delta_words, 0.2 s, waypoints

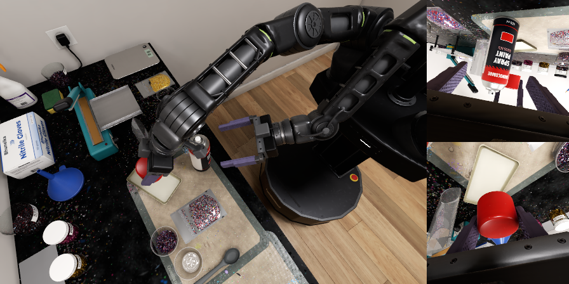R -187 528 205, -49 87 -5, 11 0 -99, 65. L 26 540 282, -93 37 -3, 3 0 -100, 110. Camera 672, -1 88 48, 100 1 0

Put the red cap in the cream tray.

R left 3 down 45 near 1 tipaway 0 close 10 L right 5 up 6 tipaway 0
